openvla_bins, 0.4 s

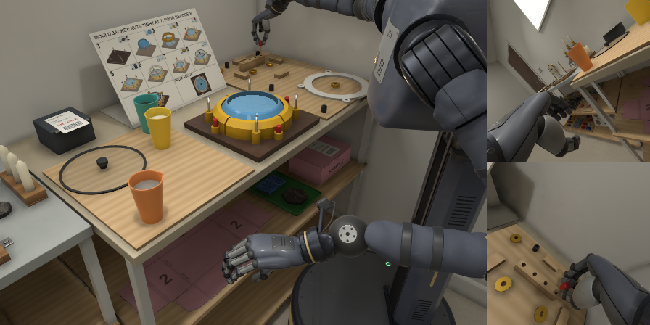R 70 -495 1596, 1 83 56, -82 -32 48, 8, tips 14 35 125, 24 57 126, 6 58 125, -9 40 58, -21 41 53. L 0 216 775, -50 71 50, 87 42 26, 44, tips 15 -18 124, 21 -76 125, 4 -77 125, -12 -77 121, -27 -78 109. Base. Camera 1396, -1 -83 -56

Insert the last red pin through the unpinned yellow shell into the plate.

115 147 85 127 86 100 0 129 127 128 128 128 128 128 128 128 128 130 127 128 128 127 128 128 128 128 128 128 116 128 128 128 128 128 128 128 128 128 128 128 128 128 128 128 128 128 128
